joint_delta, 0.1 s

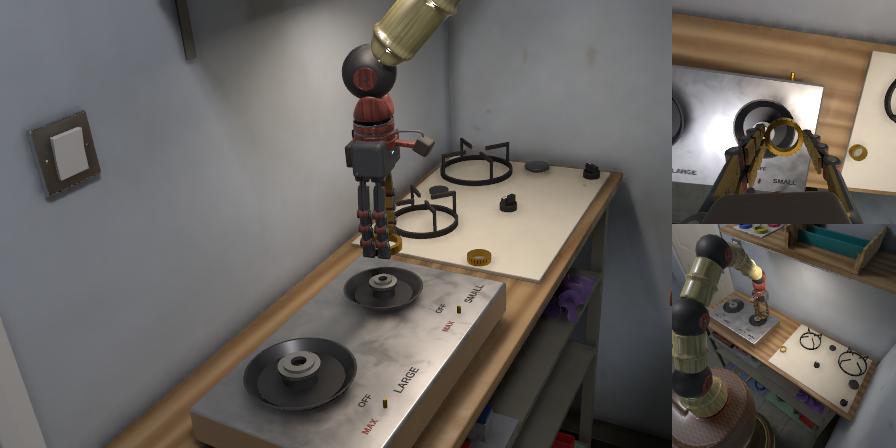R joints -20 29 24 83 -1 44 11, 626 214 157, 0 -1 -100, 17 -98 1, 59. Torso joints 299. Base. Camera 86 1131 699, 51 -74 -43, -84 -53 -10

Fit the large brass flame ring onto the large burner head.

R455519489471506518541492 B500500500
